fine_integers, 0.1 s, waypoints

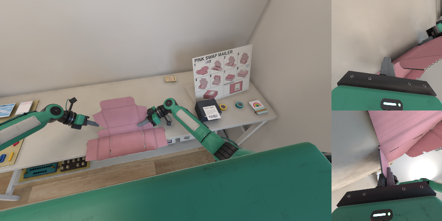R 543 49 846, -14 91 -40, -95 0 32, 2. L 577 280 866, 6 -59 -80, -47 -73 50, 0. Base. Head -12 55. Camera 126 -13 1548, 56 -12 -82, -21 -98 0
54254,4934,84588,-14158,17463,12653,211,57733,28009,86560,24568,-5821,2750,0,0,0,0,-2090,9588

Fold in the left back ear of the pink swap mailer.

54253,4862,84355,-14097,17302,12599,0,56427,27085,83919,24252,-5974,2408,0,-6,5,2,-1996,9477
